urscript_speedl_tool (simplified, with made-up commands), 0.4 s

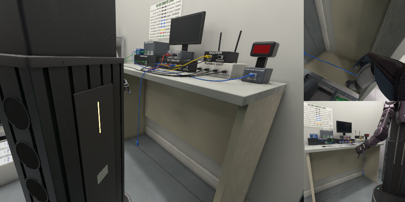R -138 210 757, 51 53 -68, 80 0 60, 25, tips 12 14 104, 12 66 105, 5 36 62, -8 34 56, -18 32 49. Base. Camera 939, 2 31 95, 100 -6 0

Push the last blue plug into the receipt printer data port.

speedl(in_tool([0.075, 0.000, 0.047, 0.00, 0.00, 0.00]), a=5)
rq_move(176)
set_thumb([0.000, 0.000, 0.000])
set_index([0.000, 0.000, 0.000])
set_middle([0.000, 0.000, 0.000])
set_ring([0.000, 0.000, 0.000])
set_little([0.000, 0.000, 0.000])
set_base([0.000, 0.000, 0.000])
